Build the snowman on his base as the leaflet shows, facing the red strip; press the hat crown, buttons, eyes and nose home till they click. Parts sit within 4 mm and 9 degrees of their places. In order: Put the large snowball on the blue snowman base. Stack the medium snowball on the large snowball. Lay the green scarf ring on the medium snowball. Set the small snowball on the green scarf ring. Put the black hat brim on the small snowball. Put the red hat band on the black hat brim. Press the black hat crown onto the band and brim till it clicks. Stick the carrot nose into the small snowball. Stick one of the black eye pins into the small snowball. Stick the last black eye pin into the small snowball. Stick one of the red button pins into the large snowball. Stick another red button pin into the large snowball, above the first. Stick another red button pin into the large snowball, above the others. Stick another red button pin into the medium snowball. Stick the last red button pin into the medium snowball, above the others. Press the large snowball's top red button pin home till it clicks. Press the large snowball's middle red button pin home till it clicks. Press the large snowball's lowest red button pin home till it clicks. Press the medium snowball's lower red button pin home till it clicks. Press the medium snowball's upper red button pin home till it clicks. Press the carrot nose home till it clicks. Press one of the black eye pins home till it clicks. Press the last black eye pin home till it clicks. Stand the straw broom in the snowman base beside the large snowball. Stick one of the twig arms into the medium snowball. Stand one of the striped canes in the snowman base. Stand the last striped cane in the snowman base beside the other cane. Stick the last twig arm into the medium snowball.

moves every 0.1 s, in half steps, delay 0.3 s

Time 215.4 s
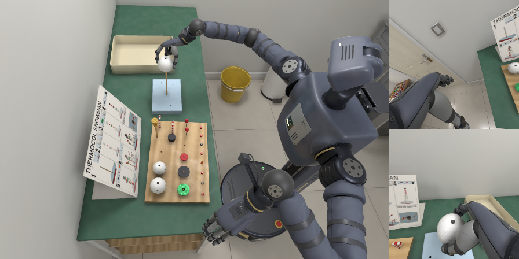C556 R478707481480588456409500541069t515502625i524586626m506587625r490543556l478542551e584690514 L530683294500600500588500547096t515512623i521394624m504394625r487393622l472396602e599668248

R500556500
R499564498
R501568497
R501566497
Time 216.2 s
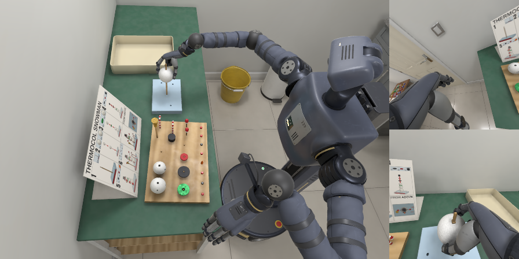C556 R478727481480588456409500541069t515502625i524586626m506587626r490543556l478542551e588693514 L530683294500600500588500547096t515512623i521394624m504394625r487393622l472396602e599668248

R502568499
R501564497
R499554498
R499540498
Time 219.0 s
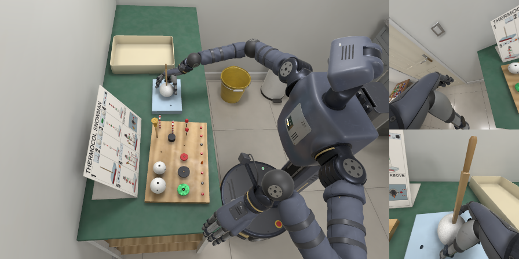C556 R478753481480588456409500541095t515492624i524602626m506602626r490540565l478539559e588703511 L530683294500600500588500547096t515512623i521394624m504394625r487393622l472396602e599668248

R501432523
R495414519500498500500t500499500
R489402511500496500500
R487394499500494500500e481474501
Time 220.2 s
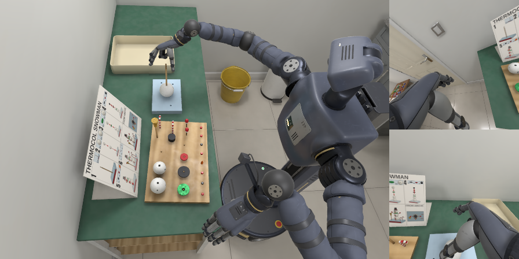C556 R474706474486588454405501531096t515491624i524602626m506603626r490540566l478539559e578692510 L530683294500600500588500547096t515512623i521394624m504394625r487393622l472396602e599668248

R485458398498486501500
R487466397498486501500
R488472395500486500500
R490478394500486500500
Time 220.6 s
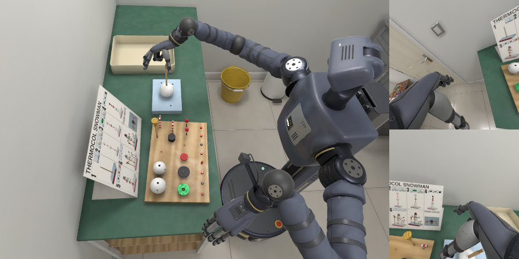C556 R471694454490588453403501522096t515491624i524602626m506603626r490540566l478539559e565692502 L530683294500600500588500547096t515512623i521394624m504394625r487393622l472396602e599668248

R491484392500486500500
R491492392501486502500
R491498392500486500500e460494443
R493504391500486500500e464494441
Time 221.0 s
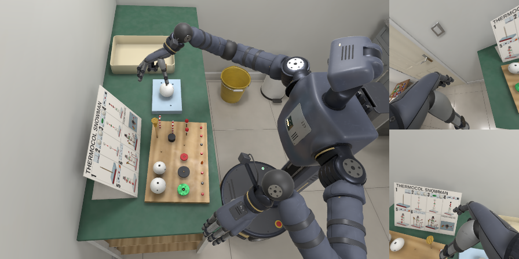C556 R468688431495588452401501512096t515491624i524602626m506603626r490540566l478539559e552691490 L530683294500600500588500547096t515512623i521394624m504394625r487393622l472396602e599668248

R493508391498486501500e467498440
R496516392498486501500
R496522394500486500500
R499528395501486502500
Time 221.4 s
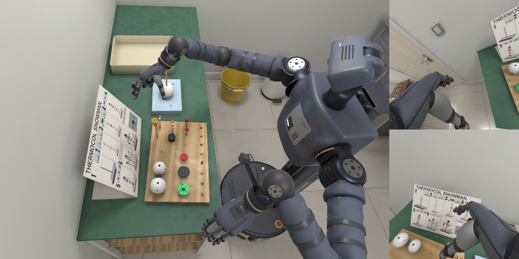C556 R467688408500588452400501501096t515491624i524602626m506603626r490540566l478539559e543690477 L530683294500600500588500547096t515512623i521394624m504394625r487393622l472396602e599668248

R502534396499486503500
R503544400500488500500
R505550403500488500500
R505558410498488501500
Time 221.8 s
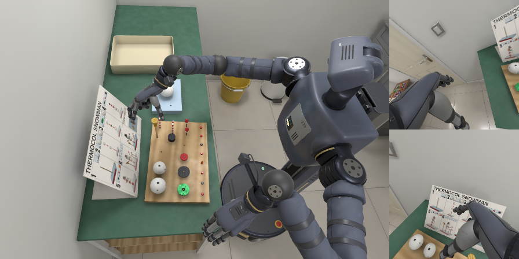C556 R466693385505588453400500491096t515491624i524602626m506603626r490540566l478539559e537691463 L530684294500600500588500547096t515512623i521394624m504394625r487393622l472396602e599668248

R507566415498490501500
R511576425500490500500
R514582432500490500500e507530463
R516590444501492502500
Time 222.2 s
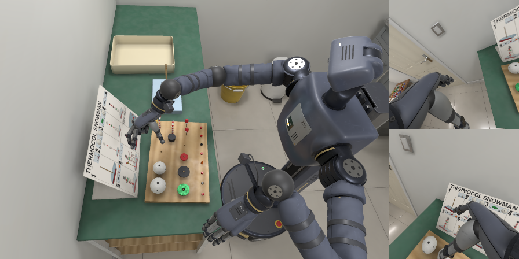C556 R467705365510588453402501481096t515491624i524601626m506603626r490540566l478539559e535695450 L530684294500600500588500547096t515512623i521394624m504394625r487393622l472396602e599668248

R518596454499494503500
R521600466498494501500
R522600478
R519586488
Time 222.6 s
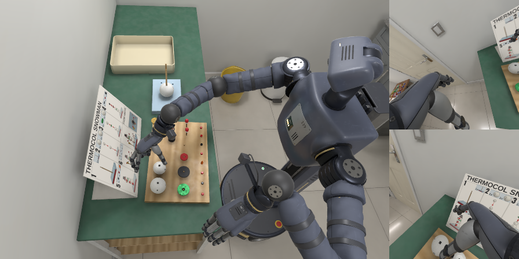C556 R471723351512588454403500475096t515491624i524601626m506603626r490540566l478539559e537702441 L530684294500600500588500547096t515512623i521394624m504394625r487393622l472396602e599668248

R516564496
R509536501
R504514500
hold
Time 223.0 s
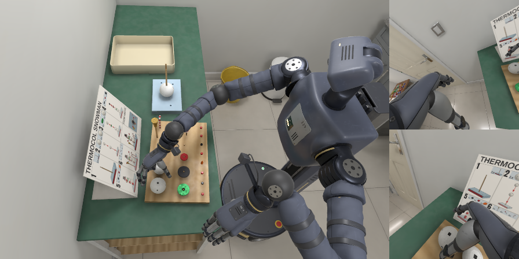C556 R475742347513588454404500473096t515491624i524601626m506603626r490540566l478539559e541712438 L530683294500600500588500547096t515512623i521394624m504394625r487393622l472396602e599668248

hold
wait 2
R501512502
R503526501500498500500
R503536501
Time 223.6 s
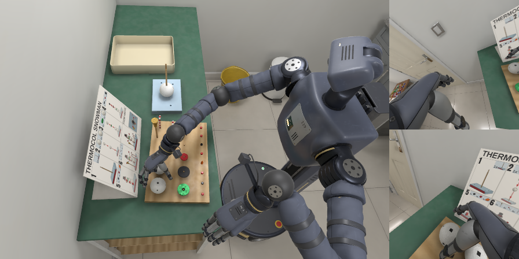C556 R476746347513588454404500473096t515491624i524601626m506603626r490540566l478539559e543715439 L530684294500600500588500547096t515512623i521394624m504394625r487393622l472396602e599668248

R502536499500498500500
R502532499
R502524499e502502499
R501518502
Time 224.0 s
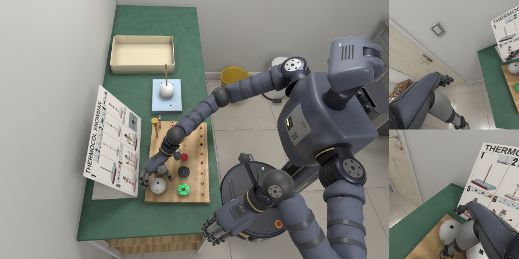C556 R476751347514588454404500472096t515491624i524601626m506603626r490540566l478539559e544717438 L530684294500600500588500547096t515512623i521394624m504394625r487393622l472396602e599668248

R499514503
hold
hold
hold
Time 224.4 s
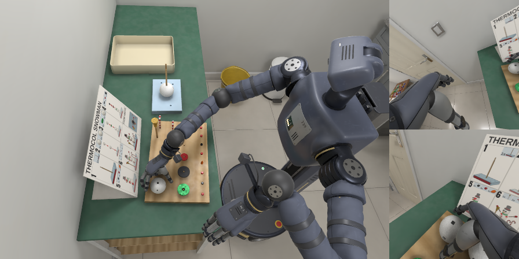C556 R476756347514588454404500471096t515491624i524601626m506603626r490540566l478539559e545718438 L530683294500600500588500547096t515512623i521394624m504394625r487393622l472396602e599668248

Rt500506501i500498500m500496500
Ri500498500
R500500500t500505500i500499499m500496499
Rt500503500m500496500
Rt500503500i500504498m500495500
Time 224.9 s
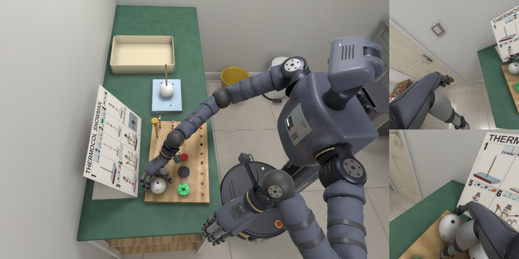C556 R476757347514588454404500471091t515494625i524599627m506601626r490540566l478539559e545718438 L530684294500600500588500547096t515512623i521394624m504394625r487393622l472396602e599668248

Rt500504500i500506498m500495500
Ri500509498m500495500
Rt500503500m500495500
Rt500503500m500495500
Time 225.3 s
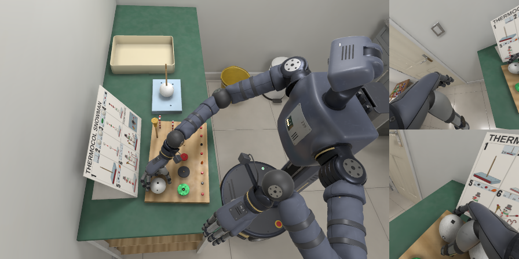C556 R476757347514588454404500471082t515499625i523595627m506595625r490540566l478539559e545718438 L530684294500600500588500547096t515512623i521394624m504394625r487393622l472396602e599668248

Rt500504500m500495500
Rm500495500
Rt500503500m500495500
Rt500503500m500495500
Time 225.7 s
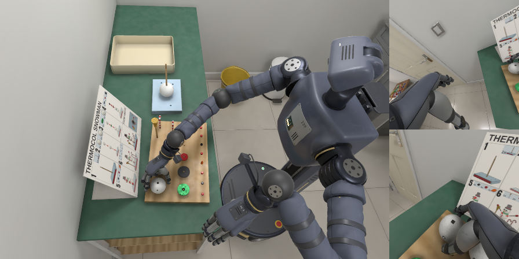C556 R476757347514588454404500471079t515502625i523602626m506590625r490540566l478539559e545718438 L530683294500600500588500547096t515512623i521394624m504394625r487393622l472396602e599668248

Rt500503500m501495500
Rt500499500i500501500m501499500
Rt500505500i500498500m500497499r500501499
Rt500511500i500495501m500495499r500500497l501500497
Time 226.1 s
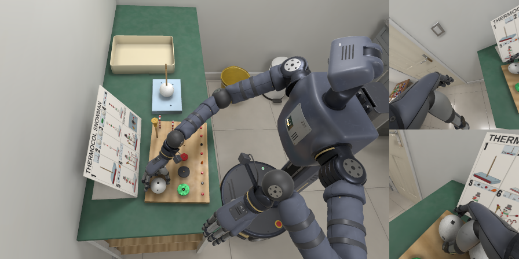C556 R476757347514588454404500471073t515506625i523602625m506584625r490540566l478539559e545718438 L530684294500600500588500547096t515512623i521394624m504394625r487393622l472396602e599668248

Rt501515500i500494502m499493499
Rt500513499r500500497
Rt500512499i500496501m500490499r500500497l501501498
Rm500489498r500500497l501501498
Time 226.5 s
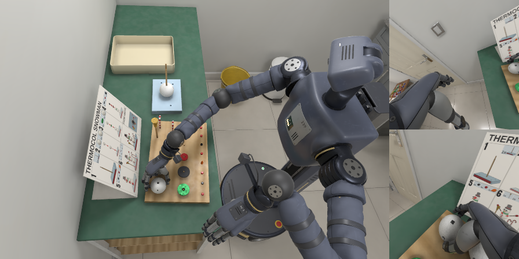C556 R476757347514588454404500471069t515508625i523599626m506584625r490540564l479539558e545718438 L530683294500600500588500547096t515512623i521394624m504394625r487393622l472396602e599668248

Ri500498500m500488498r500500497l500500498
Rt499511499i500499500m500487498r500500497l500500498
Rt499506500m500494499r500500499l500500499
Rt500501500i500501500m500501500r500500502l500500501
Rt500499500i500502500m500502500r500500502
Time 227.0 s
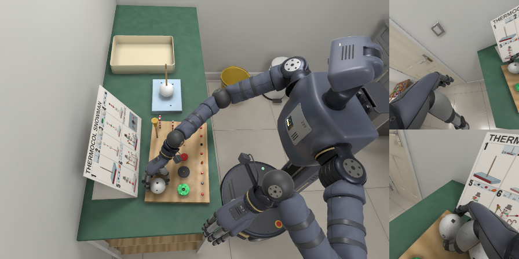C556 R476757347514588454404500471064t516510625i523594627m506585625r490540560l479540554e545718438 L530683294500600500588500547096t515512623i521394624m504394625r487393622l472396602e599668248

Rt500498500i500504499m500503500
Rt500496500m500503500
Rt500487500i500504499m500512500r500500501l501500501
Rt500483499i501508498m500515500r500500502l501499502
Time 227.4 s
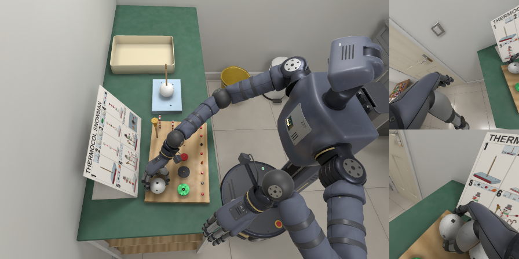C556 R476757347514588454404500471068t516509625i523596627m506587626r490540561l479540555e545718438 L530683294500600500588500547096t515512623i521394624m504394625r487393622l472396602e599668248

Rt499487499i501509497l500499504
Ri500506498r500500502
Ri500504499m501501500r500500502l500500502
Ri500505499
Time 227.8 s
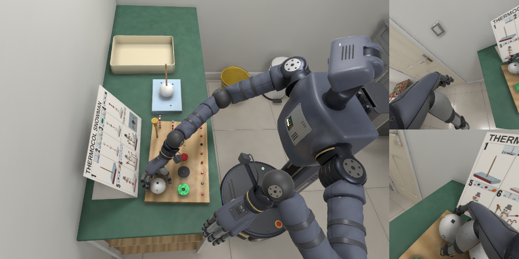C556 R476757347514588454404500471092t516494624i523600626m506600626r490540562l479539556e545718438 L530684294500600500588500547096t515512623i521394624m504394625r487393622l472396602e599668248

Ri500503499r500500502
Ri500499500l500500501
Rr500501501
hold
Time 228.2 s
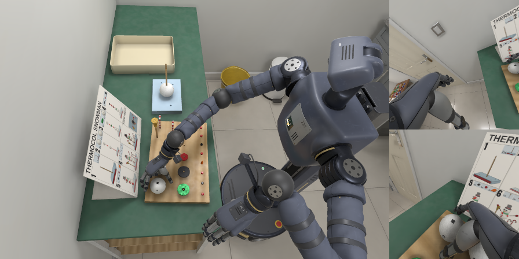C556 R476757347514588454404500471096t515491624i524604625m507603626r490540565l479539559e545718438 L530683294500600500588500547096t515512623i521394624m504394625r487393622l472396602e599668248

R500488500
R500470500
R500452500
R500444500
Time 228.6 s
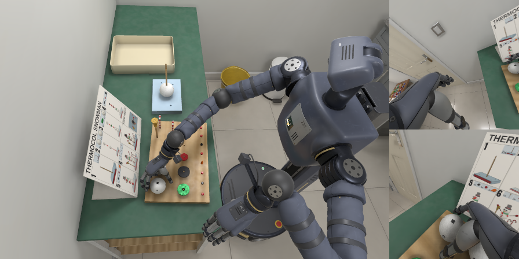C556 R476757347514588454404500471096t515491624i523599626m507603626r490540566l478539560e545718438 L530684294500600500588500547096t515512623i521394624m504394625r487393622l472396602e599668248

R503454501502508499500
R503472501502520499500
R503488501500530500500
R504494499500536500500
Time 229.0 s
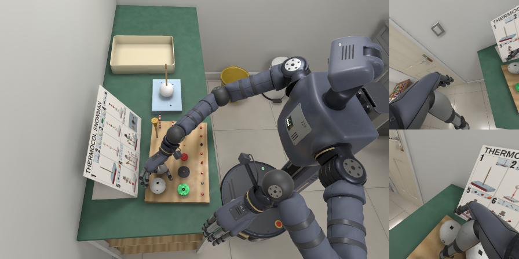C556 R476747347513588454404500472095t515491624i523599626m507603626r490540566l478539560e543716439 L530683294500600500588500547096t515512623i521394624m504394625r487393622l472396602e599668248

R504494499500538500500
R504494499501538502500
R504494499501538502500e504506479
R504496499500538500500
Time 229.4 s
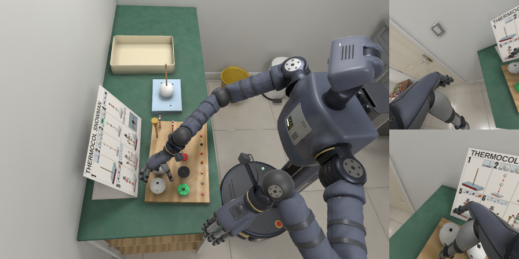C556 R476744347503588452400500495095t515491624i523599626m507603626r490540566l478539560e544717438 L530683294500600500588500547096t515512623i521394624m504394625r487393622l472396602e599668248

R502498499500538500500
R503502497500538500500
R503506497502538499500
R504508499502538499500e502496462
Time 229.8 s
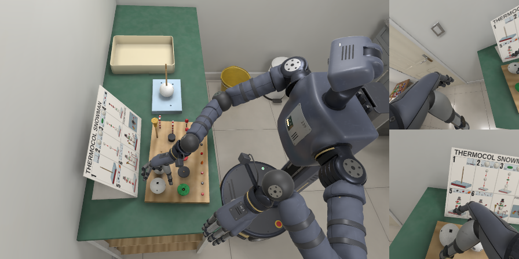C556 R476743347489588453403500523095t515491624i523599626m507603626r490540566l478539560e545718434 L530684294500600500588500547096t515512623i521394624m504394625r487393622l472396602e599668248

R504506499500536500500e496486469
R502506499500536500500e492476469
R502504499500530500500e491476471
R502506499502522499500
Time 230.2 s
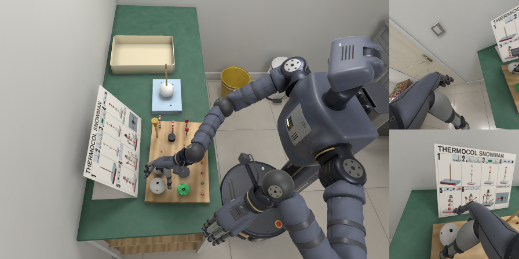C556 R476744346477588458413500549095t515491624i523599626m507603626r490540566l478539560e546719426 L530684294500600500588500547096t515512623i521394624m504394625r487393622l472396602e599668248

R502506499502512499500e497488486
R500504500500506500500
hold
hold
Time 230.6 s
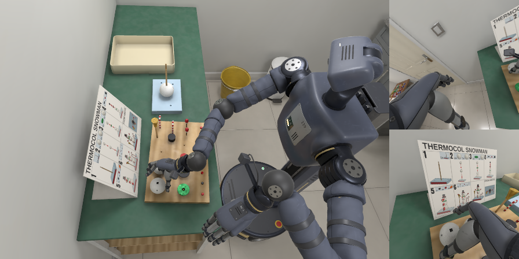C556 R476745346469588464424500565095t515491624i523599626m507603626r490540566l478539560e545715420 L530684294500600500588500547096t515512623i521394624m504394625r487393622l472396602e599668248

hold
hold
R500512500e496496506
R500526500500498500500e493492509
R499536503e493492509
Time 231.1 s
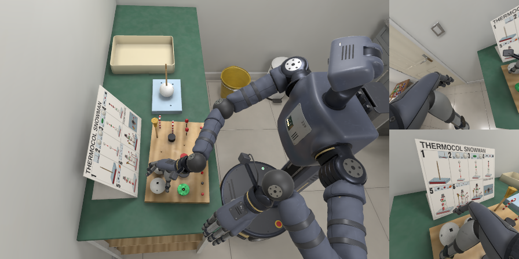C556 R476746346468588464425500566095t515491624i523599626m507603626r490540566l478539560e545714419 L530684294500600500588500547096t515512623i521394624m504394625r487393622l472396602e599668248

R501536502e495492509
R501532502e496494506
R500524500e497496503
R500518500e496494501
